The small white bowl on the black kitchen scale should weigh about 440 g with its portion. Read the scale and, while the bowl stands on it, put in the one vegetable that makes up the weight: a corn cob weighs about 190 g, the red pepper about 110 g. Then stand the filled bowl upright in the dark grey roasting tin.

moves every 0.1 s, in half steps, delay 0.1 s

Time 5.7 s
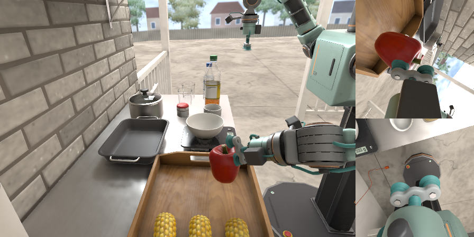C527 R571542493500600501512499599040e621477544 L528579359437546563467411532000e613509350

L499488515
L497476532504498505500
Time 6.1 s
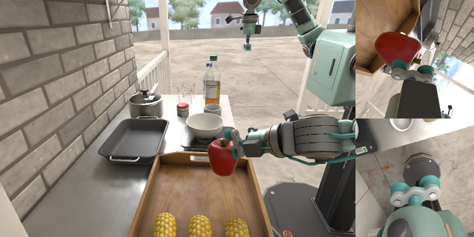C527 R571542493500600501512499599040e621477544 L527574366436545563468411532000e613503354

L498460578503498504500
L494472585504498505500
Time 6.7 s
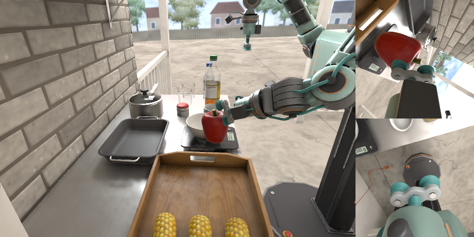C527 R571542493500600501512499599040e621477544 L526568395435546560466411531000e610489370

L496498595504496505500e477476558
L493498596e483478550
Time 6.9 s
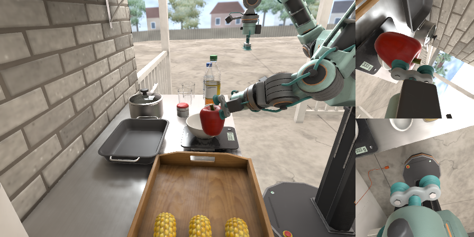C527 R571542493500600501512499599040e621477544 L525568406433545559466411530000e607486378

L494498594503498504500e484484548
L496498590503496504500e486486549
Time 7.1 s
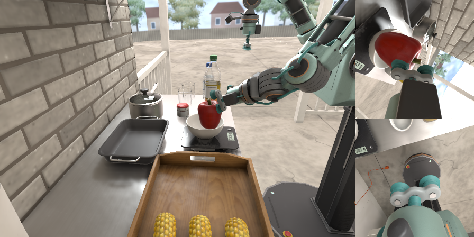C527 R571542493500600501512499599040e621476544 L525568416433546558465411530000e605484384

L496498586e488488550
L496498572504498505500e488492541
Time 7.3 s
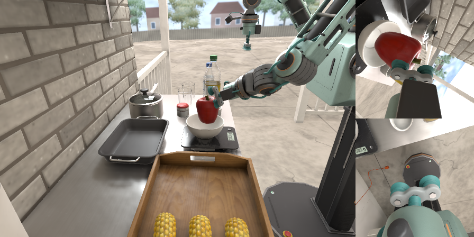C527 R571542493500600501512499599040e621477544 L524568426432546557465411530000e604483391

L497498550e492494525
L498500526e495496509
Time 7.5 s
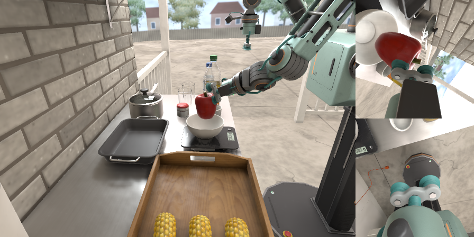C527 R571542493500600500512500599040e621476544 L524568432432546557464411529000e603482395

L500500509e497502496
Le502502492
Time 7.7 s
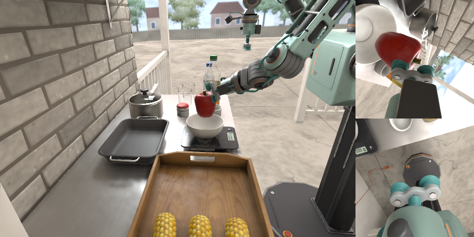C527 R571542493500600500512500599040e621476544 L524568433432546557464411529000e603482396

Le503502490
Le502502492
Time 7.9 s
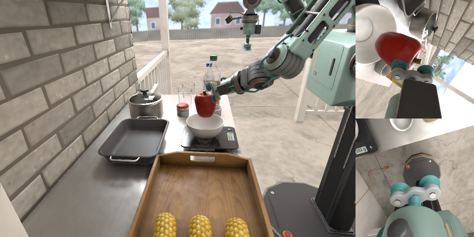C527 R571542493500600501512499599040e621476544 L524568433432546557464411529000e603482396

Le502502492
Le502502492
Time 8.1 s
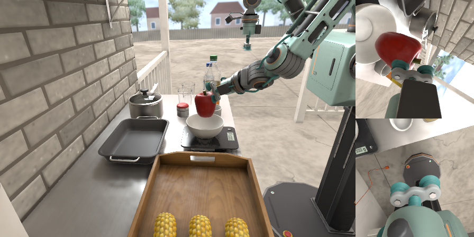C527 R571542493500600500512500599040e621476544 L524568433432546557464411529000e603482396

Le502502492
L500502500
L500510500
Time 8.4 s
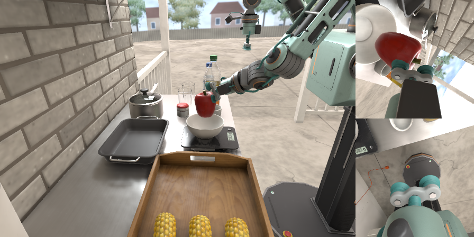C527 R571542493500600501512500599040e621476544 L524568433432546557465411529000e602482396

L499522502
L498542504
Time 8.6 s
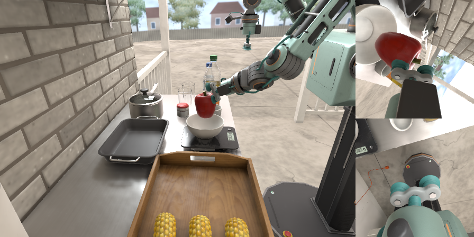C527 R571542493500600500512500599040e621476544 L524570433432546557465411529000e601484395

L498558504
L498564504
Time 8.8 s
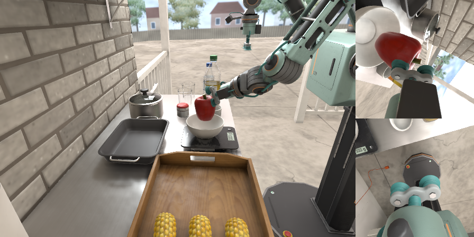C527 R571542493500600500512500599040e621476544 L524575433432546557465411529000e597488394

L500562504
L501546503
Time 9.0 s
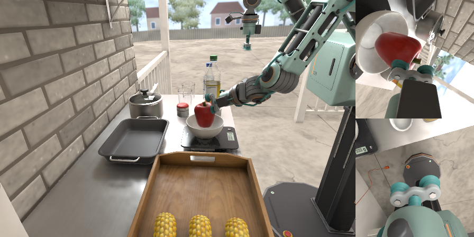C527 R571542493500600501512500599040e621476544 L523582434432546557465411529000e592493394

L502530501502500505500
L502518501
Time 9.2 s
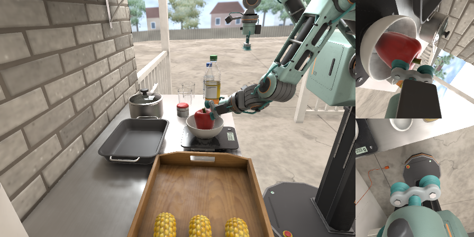C527 R571542493500600501512500599040e621476544 L523587434432546557465411529000e590496393

L502510501
L499504502
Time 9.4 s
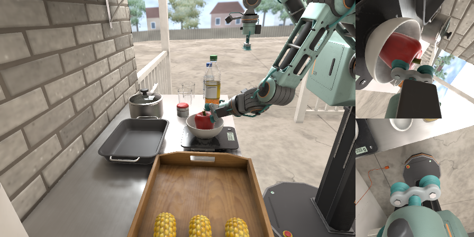C527 R571542493500600500512500599040e621476544 L524589434432546557465411529000e589497393

L499500502500500500530
hold
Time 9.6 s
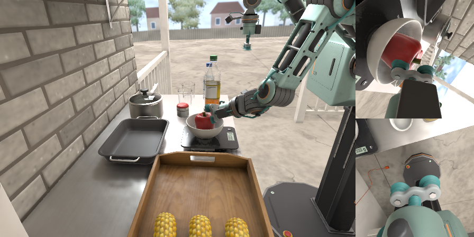C527 R571542493500600501512500599040e621476544 L523589434432546557465411530000e590497394

hold
hold
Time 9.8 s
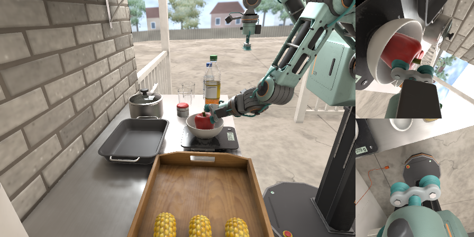C527 R571542493500600500512500599040e621476544 L523589434432547556464412531040e590497394

hold
hold
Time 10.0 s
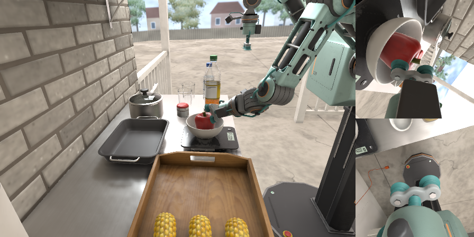C527 R571542493500600500512500599040e621476544 L524589434432546557465411530040e589497393

hold
hold
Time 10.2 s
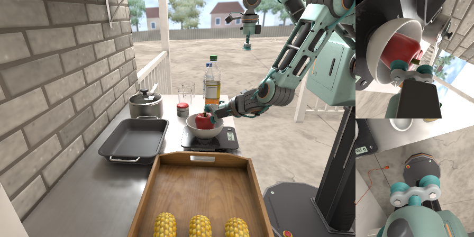C527 R571542493500600501512500599040e621476544 L523589434432546557465411529040e589497393

L505494496
L512490490
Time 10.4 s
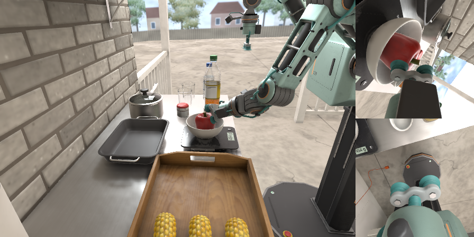C527 R571542493500600500512500599040e621476544 L524589434432546557465411529040e590497393

L522484484504500502500
L529480479506500505500
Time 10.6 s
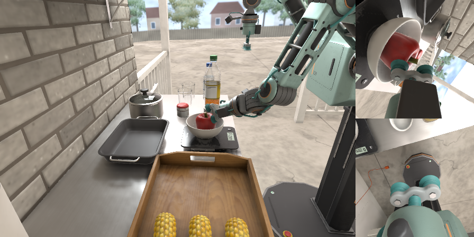C527 R571542493500600500512500599040e621476544 L525588433431545557465411529040e591496391

L527484478511500513500
L523494482517500520500
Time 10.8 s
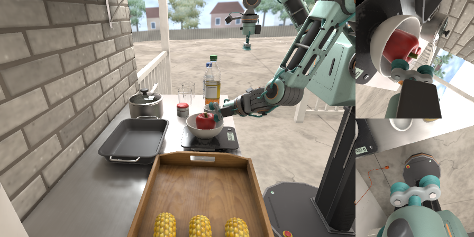C527 R571542493500600500512500599040e621476544 L529585430430541558468409526040e593497385

L520502483519500524500e491566430
L518504482522502527500e490582427
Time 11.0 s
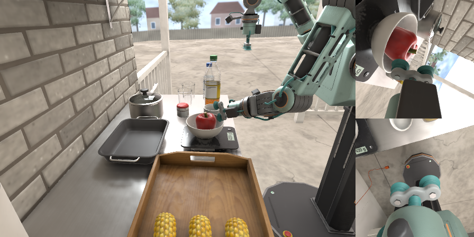C527 R571542493500600500512500599040e621477544 L531585428427531561476405520040e592503377

L517502484524502528500e497596419
L519502485525500529500e512608407
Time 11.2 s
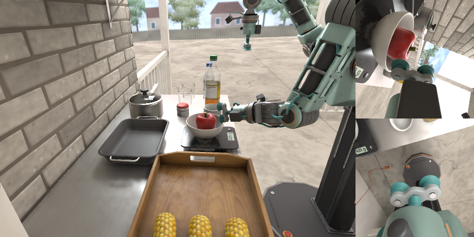C527 R571542493500600500512500599040e621477544 L533586426425519563485402512040e592513369

L522502484525500529500e522616410
L520504483523502530500e528616424
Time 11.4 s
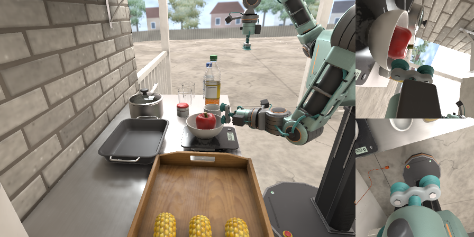C527 R571542493500600500512500599040e621476544 L535586425423505564496400502040e594525359

L519506485523500530500e524612445
L519510490522498527500e514604469
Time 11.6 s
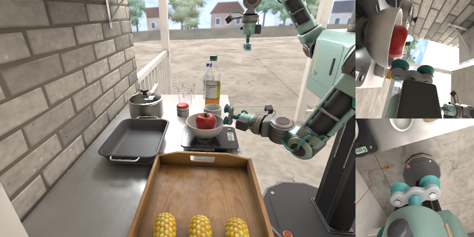C527 R571542493500600501512500599040e621477544 L537586423424490564507400494040e597538352

Re500498500 L518520505518494523500e499598493
L516532517512490515500e500596500
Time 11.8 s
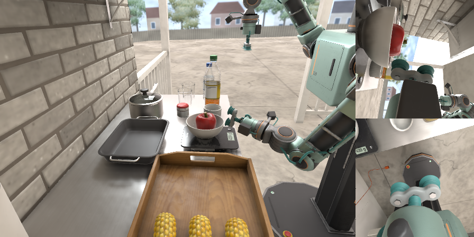C527 R571542493500600500512500599040e621476544 L539587422424478561517402486040e597548351

L512534520507490508500e506584501
L510526516503492504500e505556503
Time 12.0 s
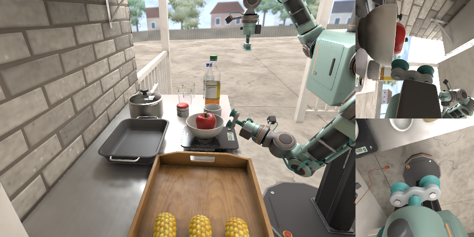C527 R571542493500600500512500599040e621477544 L541591424423472557522404484040e598558351

L504514509501496503500e504530502
Le502512501
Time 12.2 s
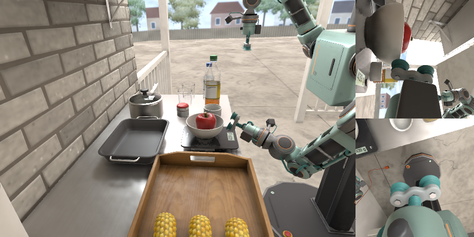C527 R571542493500600501512500599040e621476544 L542594425421471555524404483040e598561352

L501500503500500500500
hold
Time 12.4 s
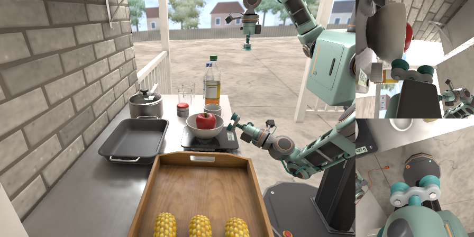C527 R571542493500600500512500599040e621477544 L542594425422471555524404483040e598562352

L500500500500500500460
L499504502502496501500e501514503
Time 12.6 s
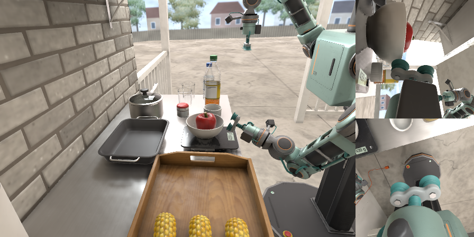C527 R571542493500600500512500599040e621476544 L542594426421471554524404483040e598562352

L495510504501490503500e505532503
L492512507503486504500e506544505
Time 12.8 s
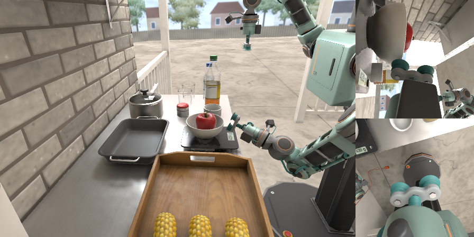C527 R571542493500600501512500599040e621476544 L541594426420470552525405483000e599565352

L489514508503486504500e507548508
L487510507503490504500e504538509
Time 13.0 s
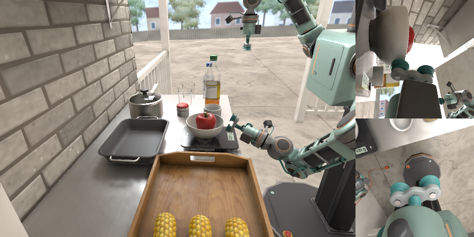C527 R571542493500600500512500599040e621476544 L540596427418468548528405484000e599571353

L487504507501494503500e503524506
L489502508e503514504
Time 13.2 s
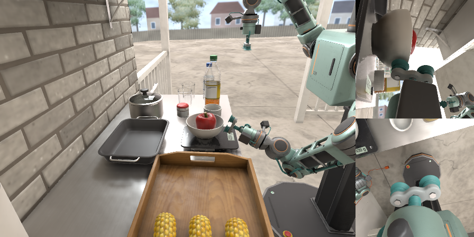C527 R571542493500600500512500599040e621476544 L539597427417467545529406484000e600573354

L490500506e502508501
L493500505e503506499
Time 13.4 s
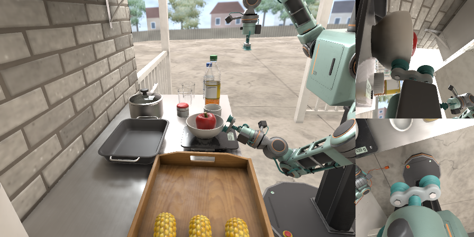C527 R571542493500600500512500599040e621476544 L537597428417467544530406485000e600574354

L494500503e505506498
Le505506498
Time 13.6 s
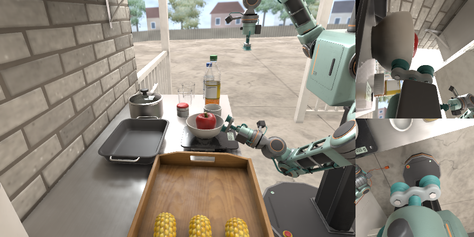C527 R571542493500600500512500599040e621476544 L537597428417467544529406485000e601575353

hold
Le505510498
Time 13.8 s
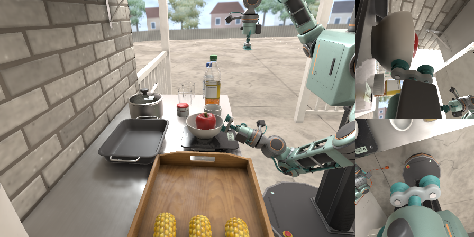C527 R571542493500600501512500599040e621476544 L536597429416468544528405485000e601575353

hold
hold
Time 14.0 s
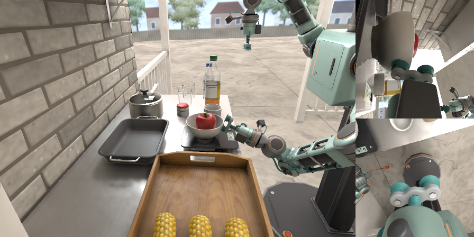C527 R571542493500600500512500599040e621476544 L536597429416468544528405485000e602575352

hold
L499500502502500505500
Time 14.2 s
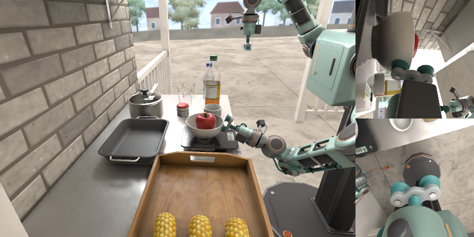C527 R571542493500600500512500599040e621476544 L536597429416468544528405485000e602575352

L497496501504500509500e502516505
L496492503507500513500
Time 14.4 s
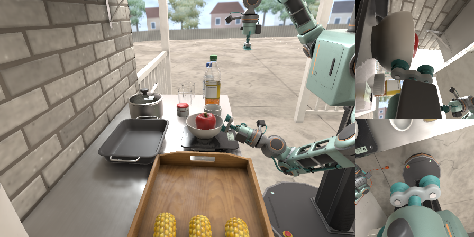C527 R571542493500600501512500599040e621476544 L536597429416468544528405485000e602576352

L496486503509500518500e500528513
L496480503510500521500e502532514
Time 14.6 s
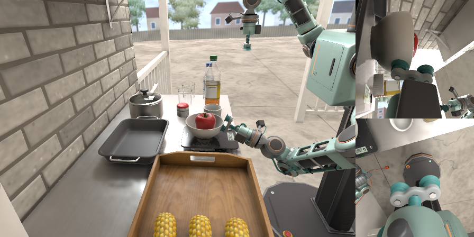C527 R571542493500600501512499599040e621476544 L536596429417465544531406483000e603578353

L497480501511500522500e503536515
L497480501512500524500e501538519
